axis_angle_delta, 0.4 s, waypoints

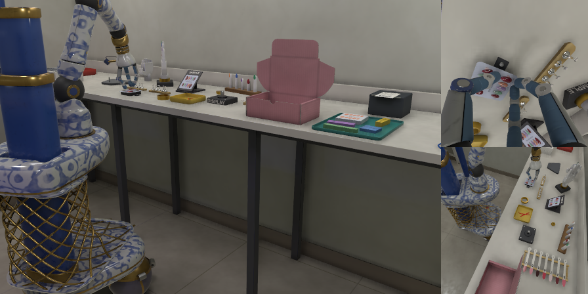R 515 -27 843, 19 -8 -98, 90 -39 20, 19, tips 0 -36 146, 7 4 147, -7 4 147. Base. Camera -1297 -922 1153, 92 24 -30, 24 -97 -1

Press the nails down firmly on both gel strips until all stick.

position: -0.1 0.7 -0.5; gripper: 1.8; thumb: 0.0 0.0 0.0; index: -0.1 0.0 0.0; middle: 0.0 0.0 0.0
